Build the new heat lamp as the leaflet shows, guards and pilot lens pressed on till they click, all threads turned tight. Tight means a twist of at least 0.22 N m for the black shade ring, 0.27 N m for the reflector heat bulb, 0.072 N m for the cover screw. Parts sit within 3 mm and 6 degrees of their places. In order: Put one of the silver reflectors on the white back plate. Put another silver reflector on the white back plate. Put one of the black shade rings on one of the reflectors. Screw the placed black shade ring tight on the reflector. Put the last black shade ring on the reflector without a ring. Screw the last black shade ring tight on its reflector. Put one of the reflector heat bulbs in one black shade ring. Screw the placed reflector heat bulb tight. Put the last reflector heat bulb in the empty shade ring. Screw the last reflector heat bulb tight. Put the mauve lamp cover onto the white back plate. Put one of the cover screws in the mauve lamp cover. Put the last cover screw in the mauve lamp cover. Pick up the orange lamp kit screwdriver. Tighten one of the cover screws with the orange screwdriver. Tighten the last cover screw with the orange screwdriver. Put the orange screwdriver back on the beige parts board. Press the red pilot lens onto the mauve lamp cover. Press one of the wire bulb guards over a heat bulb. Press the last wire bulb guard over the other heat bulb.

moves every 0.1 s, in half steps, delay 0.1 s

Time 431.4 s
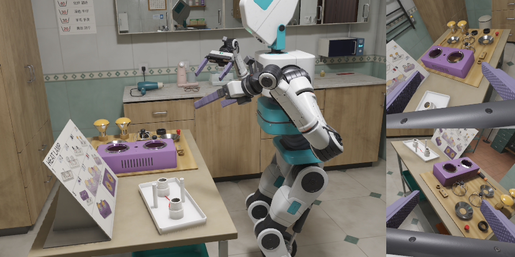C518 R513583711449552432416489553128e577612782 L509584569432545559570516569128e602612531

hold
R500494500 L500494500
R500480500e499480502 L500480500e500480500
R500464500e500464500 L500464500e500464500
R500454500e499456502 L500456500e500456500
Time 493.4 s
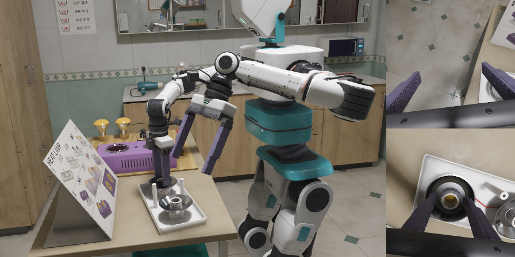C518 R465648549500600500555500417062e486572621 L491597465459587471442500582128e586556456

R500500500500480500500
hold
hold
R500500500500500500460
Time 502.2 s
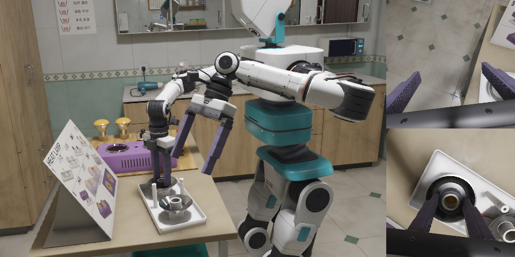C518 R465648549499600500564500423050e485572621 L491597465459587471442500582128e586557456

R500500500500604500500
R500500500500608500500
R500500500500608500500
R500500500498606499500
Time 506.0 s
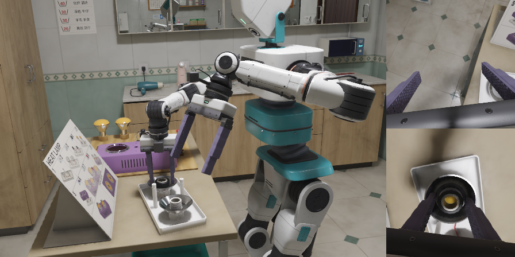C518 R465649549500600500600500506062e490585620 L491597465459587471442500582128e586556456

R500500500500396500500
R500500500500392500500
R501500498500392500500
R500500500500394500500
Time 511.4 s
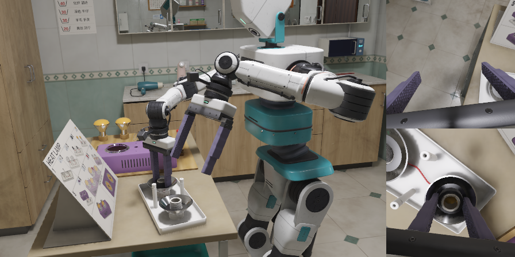C518 R465649549500600500434500575051e487579620 L491597465459587471442500582128e586556456

R500500500500606500500
R500500500500606500500
R500500500500606500500
R500500500500604500500
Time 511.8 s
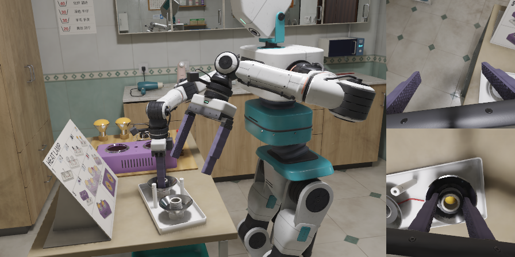C518 R465649549500600500519500598051e488581620 L491597465459587471442500582128e586556456

R500500500500604500500
R500500500500602500500
R501500498500578500500
R501500498500550500500
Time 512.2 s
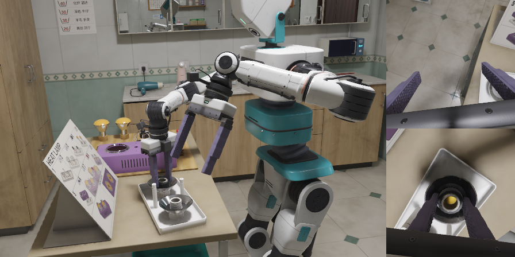C518 R465649549500600500582500558051e489583620 L491597465459587471442500582128e586556456

R501500498500538500500
R500500500500536500500
R500500500500534500500
R501500498500532500500
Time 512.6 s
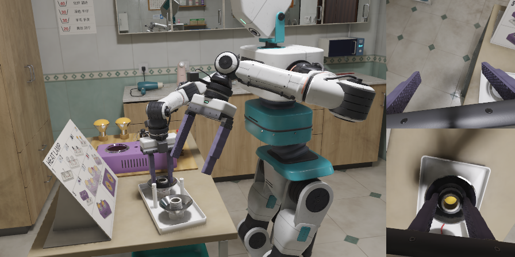C518 R465650549500600500595500531051e489584620 L491597465459587471442500582128e586556456

R501500498500522500500
hold
hold
R500500500500502500512
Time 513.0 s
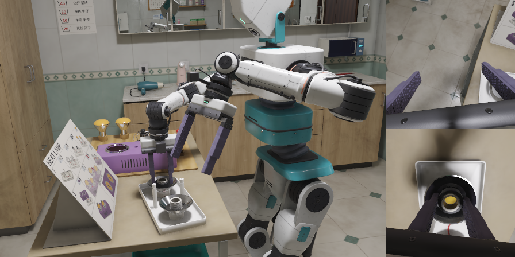C518 R465650549500600500598500519051e489584620 L491597465459587471442500582128e586556456

hold
hold
R500500500
hold
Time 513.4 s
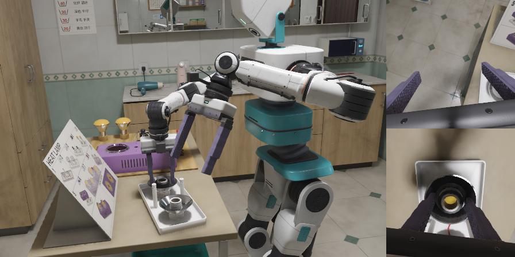C518 R465649549500600500598500519063e489584620 L491597465459587471442500582128e586556456

hold
R500476500
R501452504499498502500
R500442529501490504500e483488526
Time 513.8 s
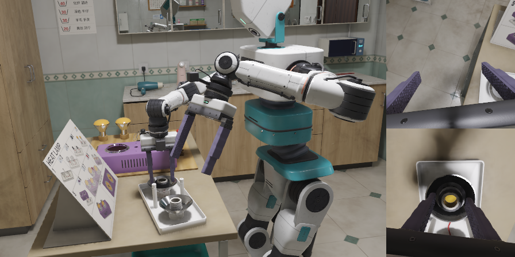C518 R465644549499600500598501519063e488582620 L491597465459587471442500582128e586556456

R499444558505480505500
R497450580507476506500
R494454592509474506500
R492460597509474506500e474466588
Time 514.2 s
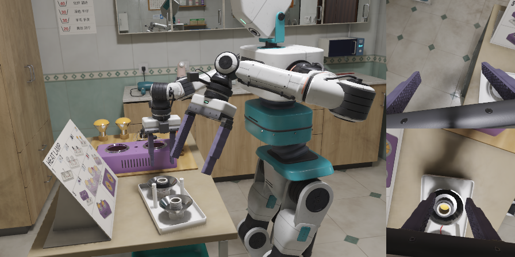C518 R464633565493600503593505536063e483580635 L491597465459587471442500582128e586556456

R492466599507474506500e476446597
R491470603507476506500e486450600
R491472603507478506500e495454596
R491476603507478504500e504460594
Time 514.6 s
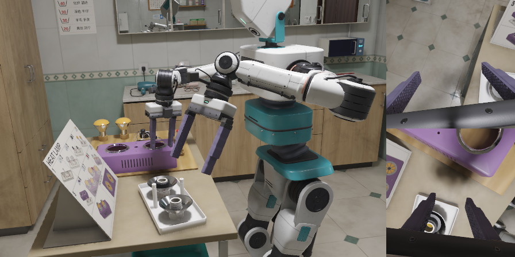C518 R462626587486599506585509552063e480570657 L491597465459587471442500582128e586556456

R489480603507478504500
R487482604507480504500
R486486606507480504500
R487488604507480504500
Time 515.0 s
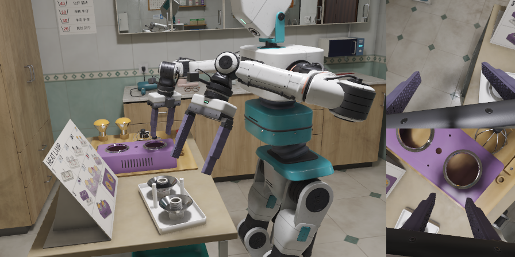C518 R460622607482598507576510564063e482566673 L491597465459587471442500582128e586556456

R485490602507480506500
R483492601507480506500
R483494603505480505500
R483496603505482505500
